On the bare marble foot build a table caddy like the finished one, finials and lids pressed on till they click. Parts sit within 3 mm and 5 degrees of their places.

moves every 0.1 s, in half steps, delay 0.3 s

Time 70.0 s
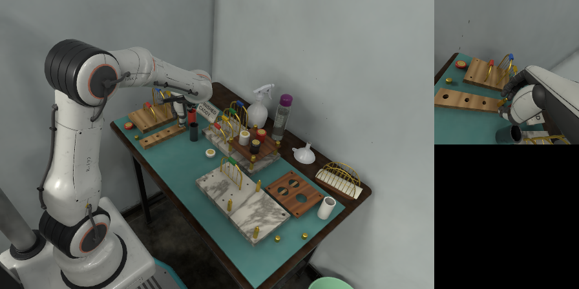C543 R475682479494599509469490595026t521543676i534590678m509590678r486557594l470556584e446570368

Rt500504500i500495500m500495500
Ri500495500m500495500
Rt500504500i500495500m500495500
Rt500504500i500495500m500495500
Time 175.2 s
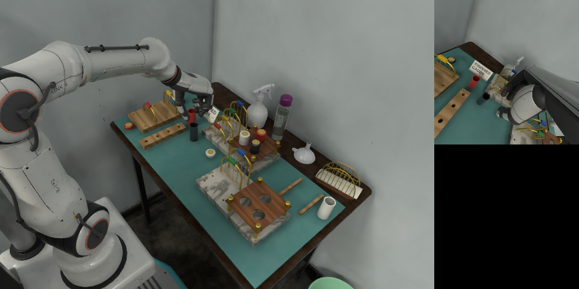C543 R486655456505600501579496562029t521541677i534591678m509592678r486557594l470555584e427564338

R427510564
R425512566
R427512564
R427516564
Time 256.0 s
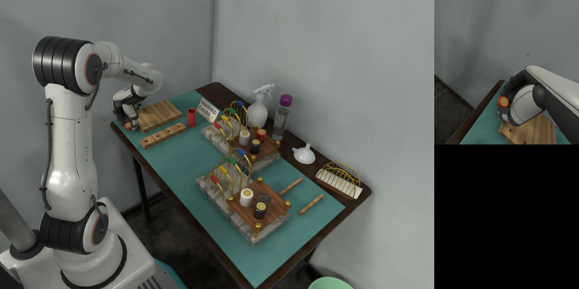C543 R423692481499600501425499566029t522540676i534591677m509589677r486561580l469560572e436573378

R504466498
R516448500501498498500t500511498i499495499
R532440502500494500500t500510498
R559440506499490502500t500511498
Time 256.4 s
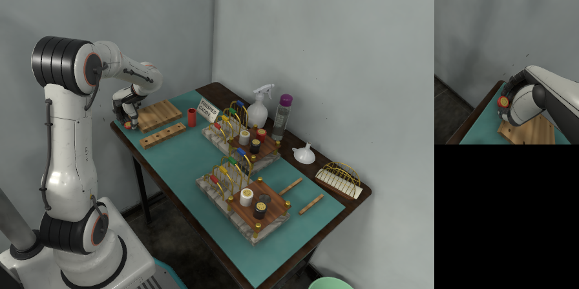C543 R424689481499600501425499567029t522540676i534591677m509589677r486561580l469560572e435572376

R587450509499488502500t501513497i499494499m499494498
R600460512499486502500t501515496i499493498m499493497
R605466511497484500500m500492497
R607472513497482500500t501516496i499491498m500491497
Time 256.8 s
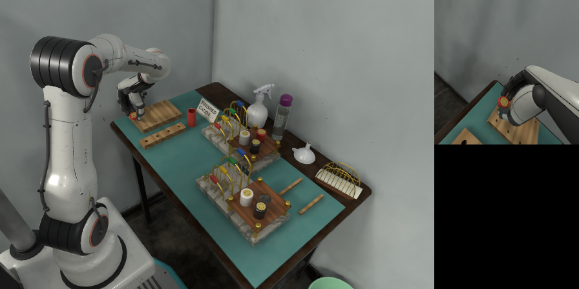C543 R435677483499600501421498562029t521540676i534592678m509589677r486561580l469560572e439572375

R609474514498482499500
R607480513498484499500
R608482511498484499500
R604488510497484500500
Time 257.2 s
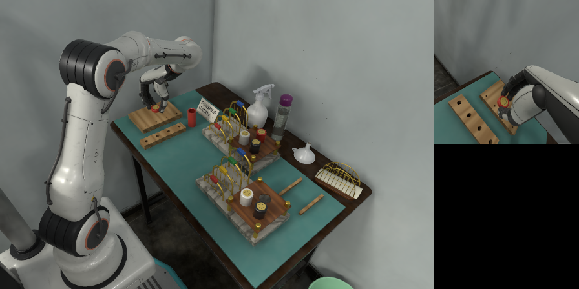C543 R457671486499600501414498551028t521540676i534591678m509589677r486561580l469560572e448577383

R594492510496486499500
R578502508497488498500
R558512504498490499500
R532520502
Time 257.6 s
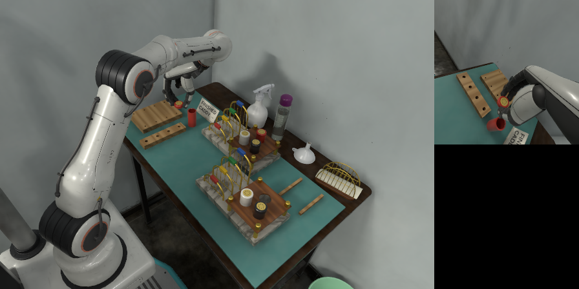C543 R480668488498600499409499541028t521540676i534591678m509588677r486561580l469560572e460589393

R510520500
R498512499
Rt500511498i499494498m500494498r500501499
hold
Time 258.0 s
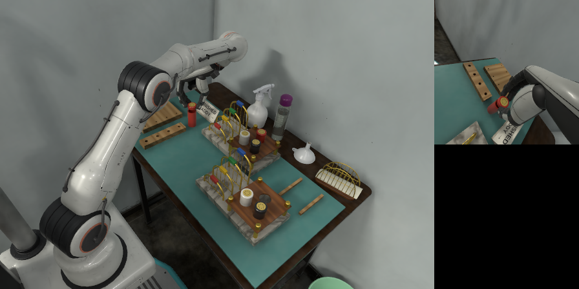C543 R488671489498600498407499537028t521540676i534591678m509588677r486561580l469560572e465595397

hold
hold
hold
hold
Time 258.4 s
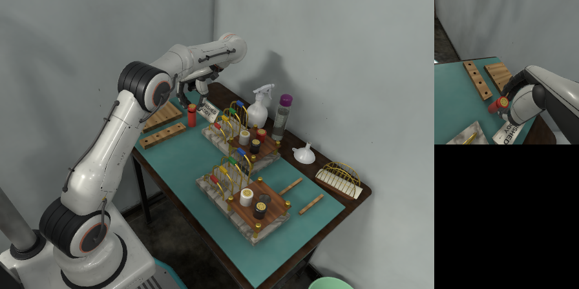C543 R487672489499600498407500537029t521539677i534591678m509588677r486561579l469560572e465595397

R498500499
R496504499498500499500
R497504498
R500502497
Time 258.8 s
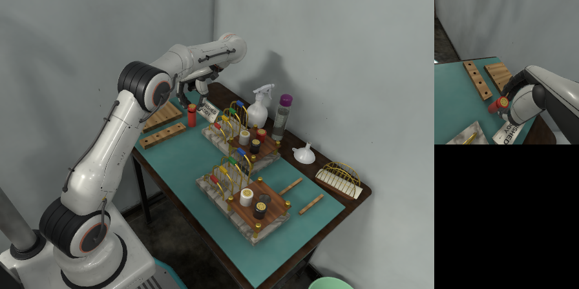C543 R487672489499600498407500537029t521539677i534591678m509588677r486561579l469560572e465595397

R501504498
R500506497
R500504497
hold
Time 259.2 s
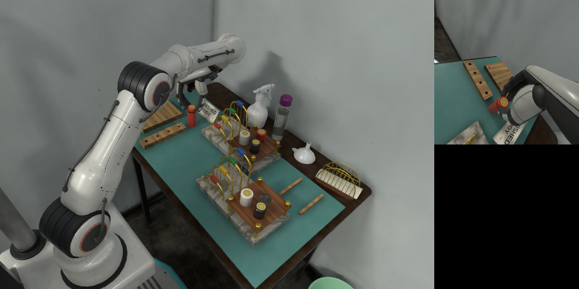C543 R487674490500600497407501537029t521539677i534591678m509588678r486561579l469560572e465596398

hold
hold
R500502497t502519495i499491498m500492497r500500501l501500501
R500508497t502523493i498489497m499490496
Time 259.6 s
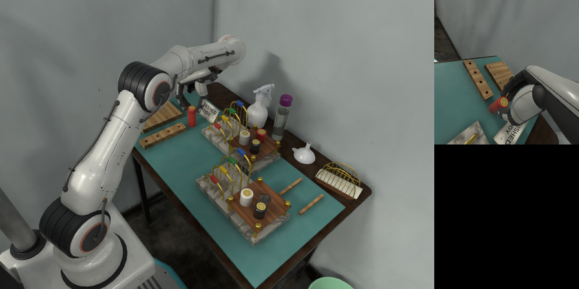C543 R487674490499600497407501537029t521539677i534591678m509588678r486561579l469560572e465596398

R498514496t502524493i498488497m499489496
R497520495t502527492i498486496m499487495r499500499
R497526495t503530491i498485496m500486495
R498530493t504534489i497484495m500485494l500500499
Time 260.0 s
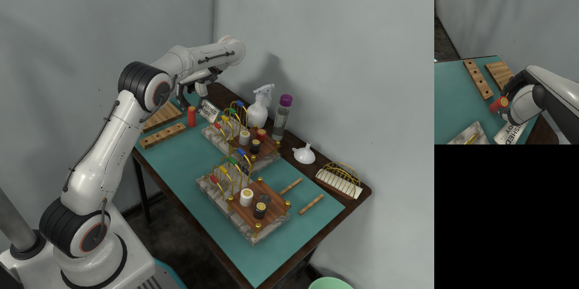C543 R487675489500600498407500537027t521540676i534590678m508588677r486561580l469560573e465596398

R498530493
R499526494
R498518496t504534489
R500508497
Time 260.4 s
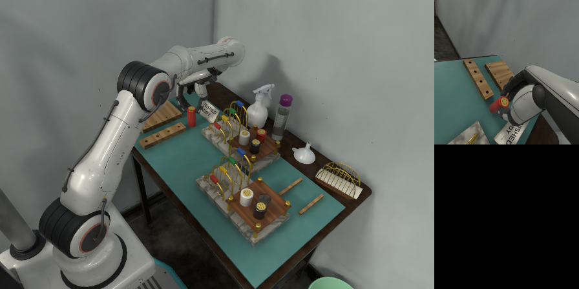C543 R487676489500600498407500537027t521540676i533590677m509587677r485561579l468560572e465595398

R501498498
R501490498
R501480498
R500474497t502527492i498487496m500487495r500501499
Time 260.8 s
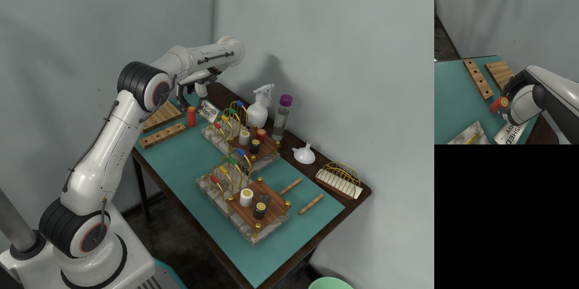C543 R487675489500600497407501537027t521540676i534590678m509587677r485561579l468560572e465596398

Rt502524493i498489497m500489496
R500494497
Rt502526492i498488496m499488495
Rt503529491i498486496m499486494
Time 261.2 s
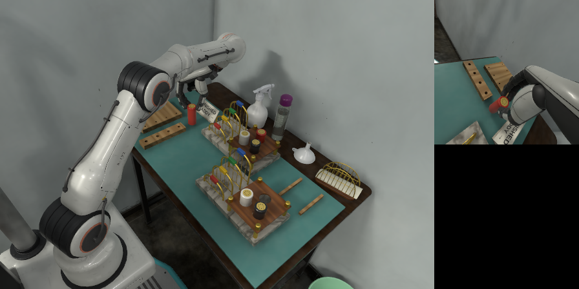C543 R487672490500600497407501537027t521540677i534590678m509588678r485561579l468560572e465595398

Rt503533489i498483495m499484493
hold
hold
Rt503533489
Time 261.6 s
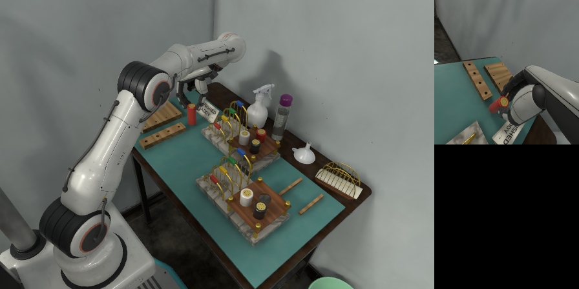C543 R487672490500600497407501537027t521541676i534590678m508588678r485561579l468560572e465595398

hold
hold
R500482497t503528491i497486495m500487494
R501464496t502524493i497488496m500488495
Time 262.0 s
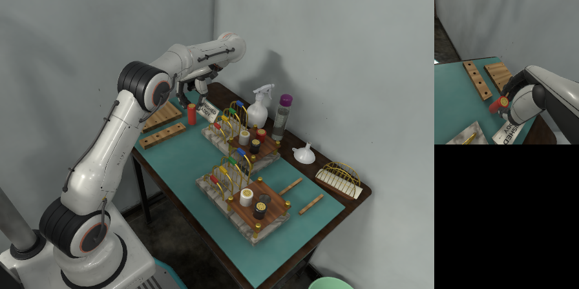C543 R487672490500600497407501537027t521541676i535590678m508587678r485561579l468560572e465595398

R502444484500502500500t502521494i498490497m500490496
R507436468500506500500t501519495i498491497m500491496
R516436441500510500500t501518496m500491497
R524440420500514500500t501517496i498491498m500492497
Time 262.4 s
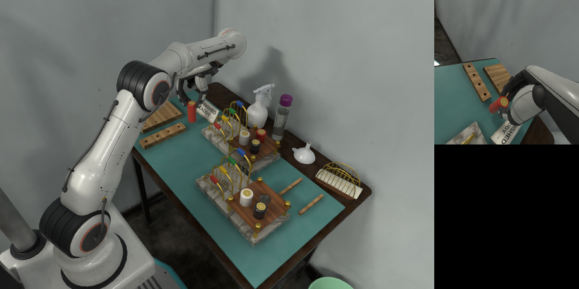C543 R487665488499600497407501537027t521540677i534590678m509588678r485561579l468560572e464594396

R529450408499516502500t501516496i499492498
R532458403499518502500
R534466402499520502500
R535470403497520500500t501515496i498493498
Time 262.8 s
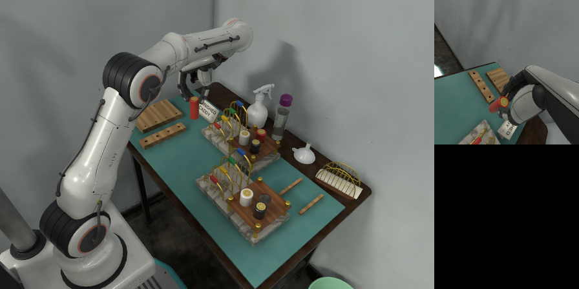C543 R492653473499600498411500546028t521540677i534591678m509588678r485561579l468560572e461582383

R539474401497520500500m500493497
R544478402497520500500
R546480402497520500500
R548482403497520500500
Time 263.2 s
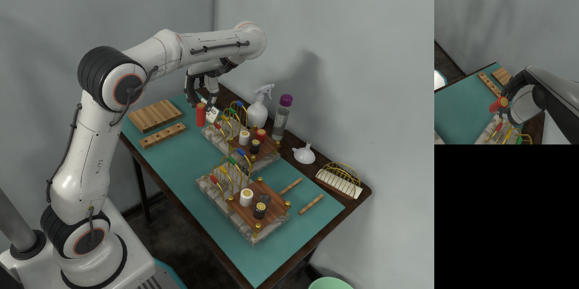C543 R499647453499600499419500559028t521540677i534591678m509588678r485561579l468560572e456573367

R550484404497520500500
R551486405497520500500
R554490408497520500500
R557492410497522500500
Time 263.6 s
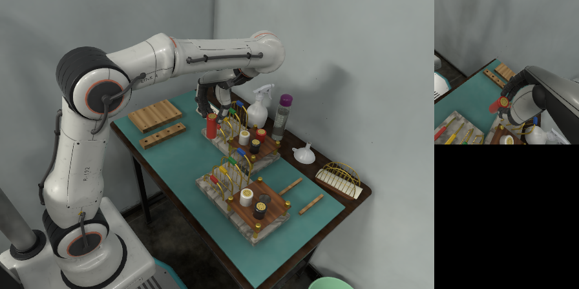C543 R510643432498600499429499571028t521540677i534591678m509588678r485561579l468560572e453569357

R563494410497522500500
R565496411497522500500
R568500413497522500500
R571504416497522500500
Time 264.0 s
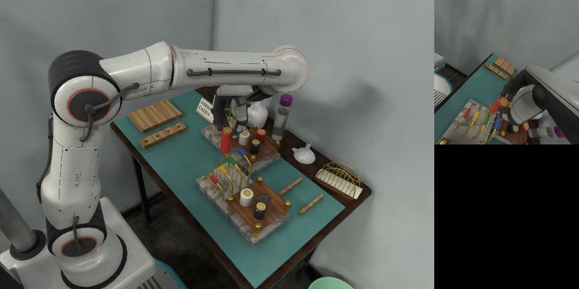C543 R522641413497600500442498581028t521540677i534591678m509588678r485561579l468560572e453568351

R573508420498522499500
R573516423498522499500
R568526429498520499500
R561538441498516499500
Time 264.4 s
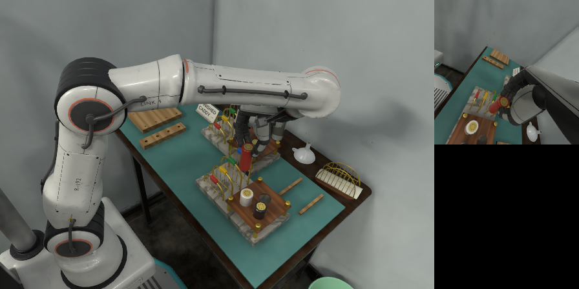C543 R536642395496600500456498590028t521540677i534591678m509588678r485561579l468560572e458569347

R538548464498510499500
R514552485498504499500
R502544497
R500530500
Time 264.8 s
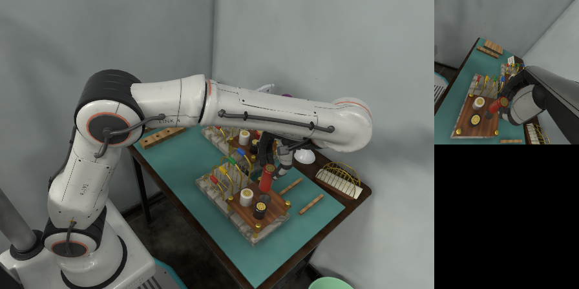C543 R549649383496600501467498594028t521540677i534591678m509588678r485561579l468560572e466573344

R498514499
hold
Rt500512497i499494498
Rt500510498i499495499m500494498
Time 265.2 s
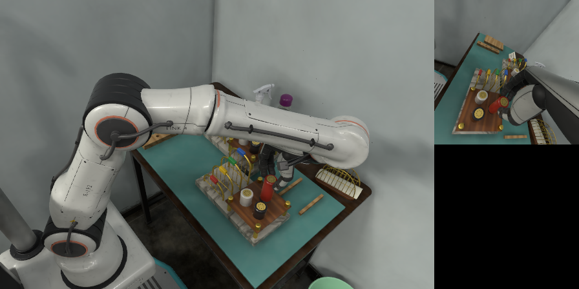C543 R549657383496600500468499595028t521540677i534591678m509588678r485561579l468560572e467573344

hold
Rm500495498
R499498502
R496498502
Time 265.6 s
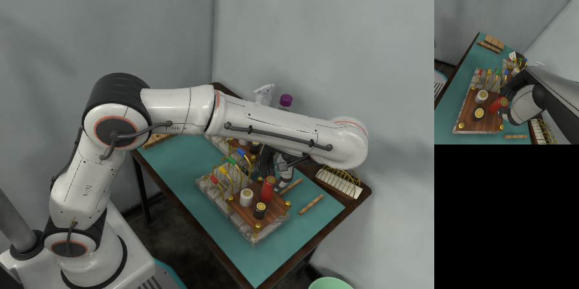C543 R549657383496600500467499595029t521539677i534591678m509588678r485561579l468560572e467573344

hold
hold
hold
hold
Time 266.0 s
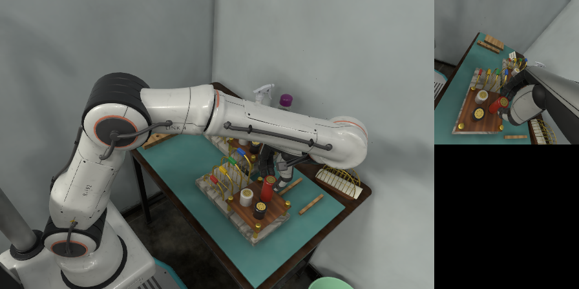C543 R549657383496600500467499595029t521539677i534591678m509588678r485561579l468560572e467573344

hold
hold
R499500502
R499502504498502499500
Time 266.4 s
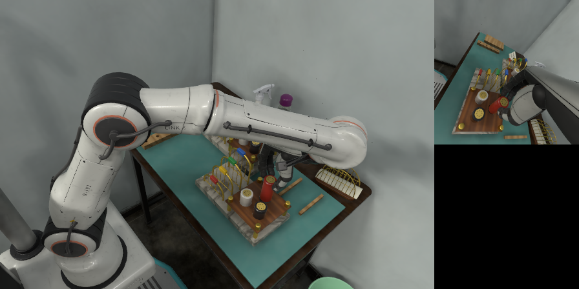C543 R549657383496600500467499595029t521539677i534591678m509588678r485561579l468560572e467573344

R499502504497500500500
R499500502497500500500t500511497
R498502499498500499500
R497502500t500512497m500494497
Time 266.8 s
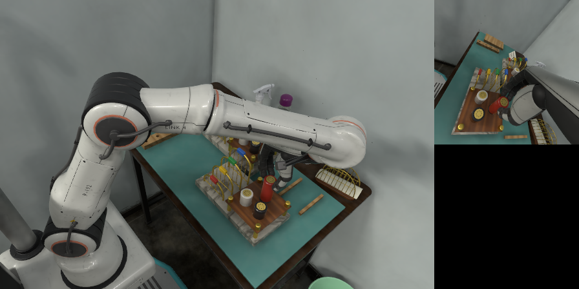C543 R549657384496600499468500595029t521539677i534591678m509588678r485561579l468560572e467573345

R497504500t500513497i499494498m500493497
R498506499t500514497i499493498m500492497
R498504499
hold
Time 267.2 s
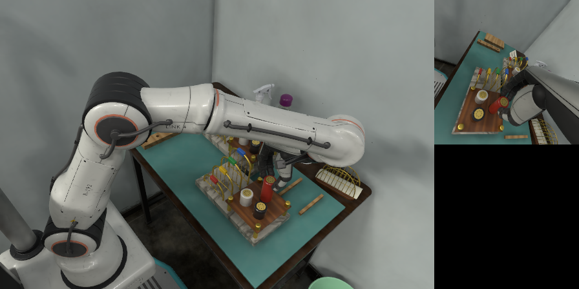C543 R549658384497600498468501595028t521539677i534591678m509588677r485561579l468560572e467573345

hold
R498510499
R497520498
R497524498
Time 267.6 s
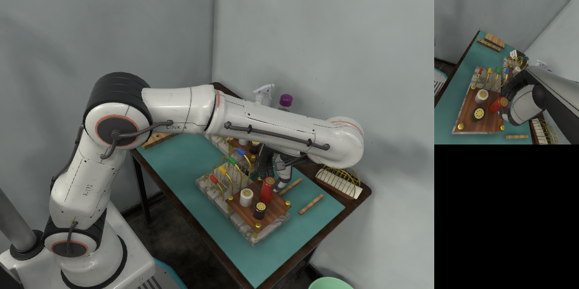C543 R549659384497600498468501595028t521539677i534590678m509588677r485561579l468560572e467573345

R498522499
R498520499
R497520500
R497518500
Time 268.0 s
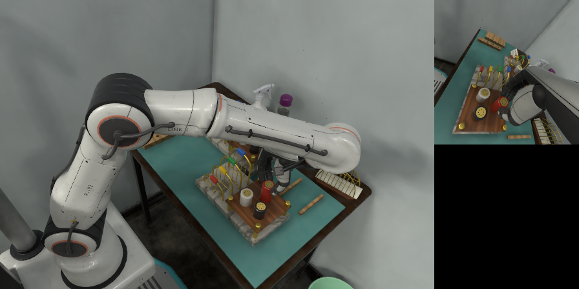C543 R549664383496600498468501595028t521539677i534590678m509588677r485561579l468560572e468574345

R498514499
R498512499
R498510499
hold
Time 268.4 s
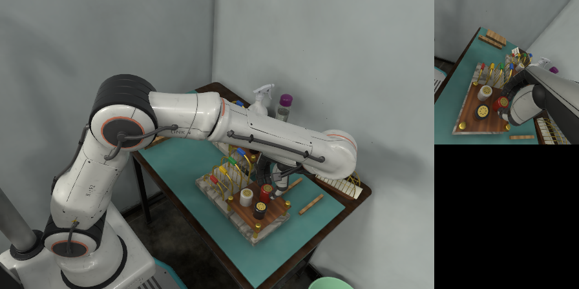C543 R549668384496600498468501595028t521539677i534590678m509588677r485561579l468560572e469574345

R498500499
hold
hold
Rt500507499i499497499m500496499
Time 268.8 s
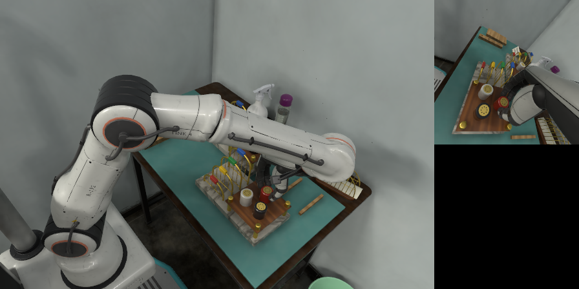C543 R549670384497600498468500595028t521539677i534590678m509588677r485561579l468560572e470574345

R498498499t500499500i500499500m500499500
R497498500i500501500m500501500
R498498503t500499500i500502500m500502500
Rt500499500i500503500m500503500
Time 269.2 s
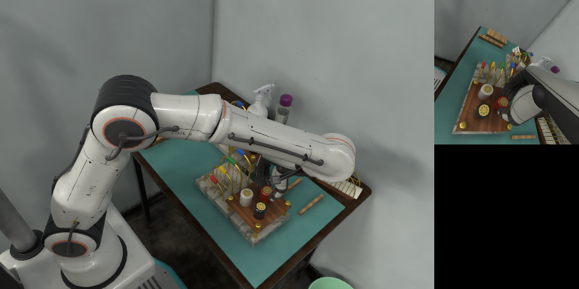C543 R549670383497600498468501595030t521538677i534591678m509588678r485561579l468560572e470574345

Rt500498500i500503500m500503500
Rt500494500i500506500m500509500r500498505l501498505
R498498499t500496500l501498504
Rr500497509l501497508
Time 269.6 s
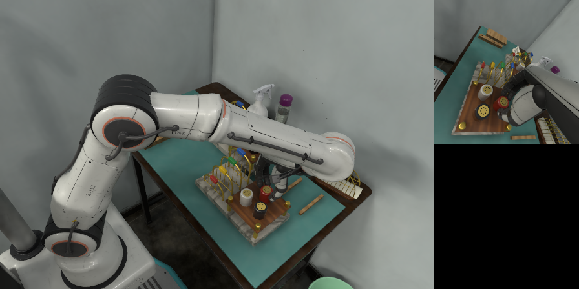C543 R549670384497600498468501595035t521536677i534594678m509591678r485561579l468560572e470574345

R498496499t500501500r500499506l500499505
R498486499r500500505l500500504
R498472499t500499500i500502500m500502500r500500503l501500502
R500456500t500493500i500508500m500508500r500500503l501500502
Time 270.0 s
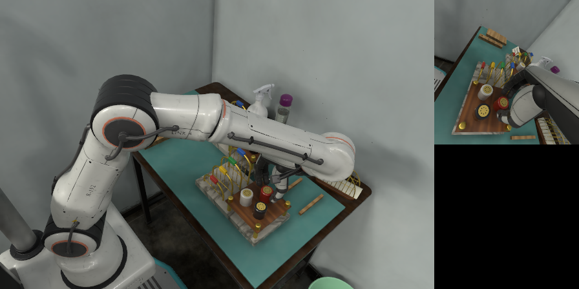C543 R549670384497600498468501595045t521532677i534599678m509599678r486558588l469556580e469574345

R502442501t500488500i500513500m500513500l501500502
R505428507t500485500i500515500m500515500r500499502l501500502
R511420511501500498500
R518422516501500496500r500499501l501499501
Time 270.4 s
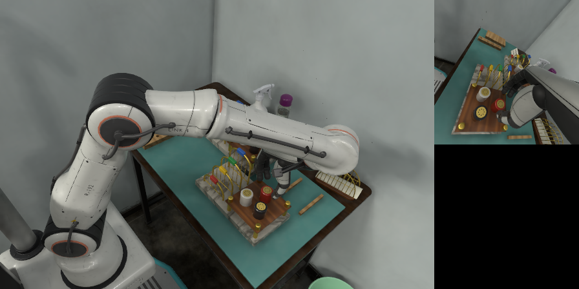C543 R549661384497600498468500595059t521526677i534607678m509607678r486558592l469556583e468573345

R520432516501500496500
R519448518502500497500r500500501
R518464516
R515484514500500497500
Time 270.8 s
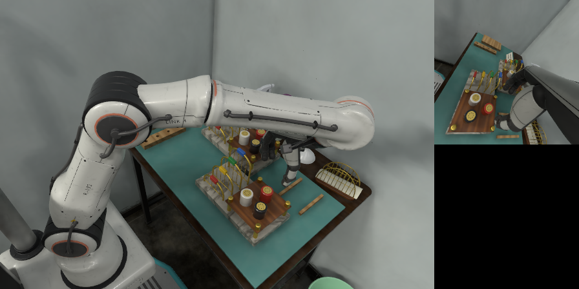C543 R553645387499600499468501595079t521516677i534617678m509617678r486557593l470555584e467573345

R509498507
R503502502501500498500
hold
hold
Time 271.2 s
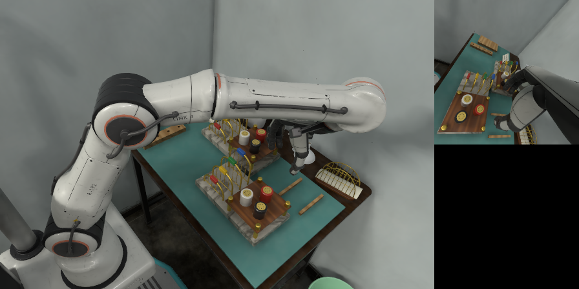C543 R556641390501600499468501595080t521516677i534617678m509617678r486557594l470555584e470575347

hold
hold
hold
hold
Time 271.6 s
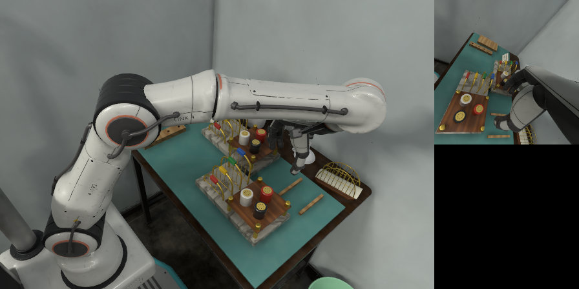C543 R557641390501600500468500595080t521516677i534617678m509617678r486557594l470555584e470575346

hold
hold
hold
hold
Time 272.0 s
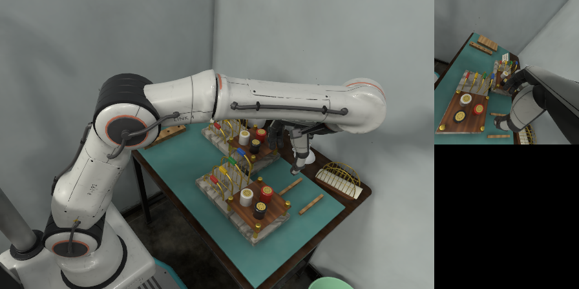C543 R557641390501600500468500595080t521516677i534617678m509617678r486557594l470555584e470575346

hold
hold
hold
hold
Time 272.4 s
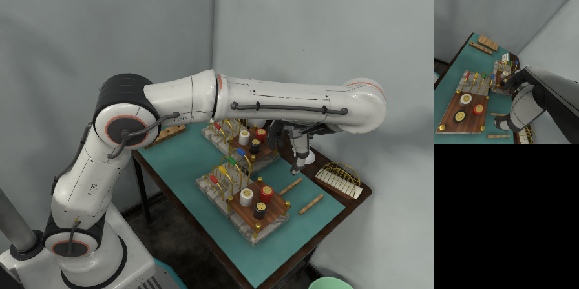C543 R557641390501600500468500595080t521516677i534617678m509617678r486557594l470555584e470575346

hold
hold
hold
hold
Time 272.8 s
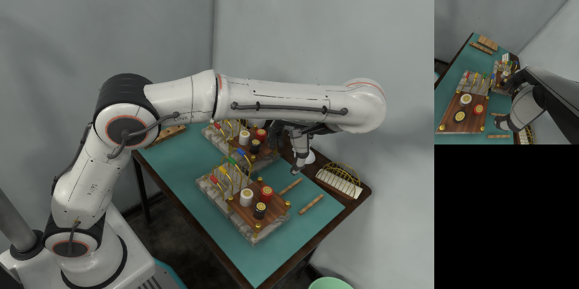C543 R557641390501600500468500595080t521516677i534617678m509617678r486557594l470555584e470575346

done
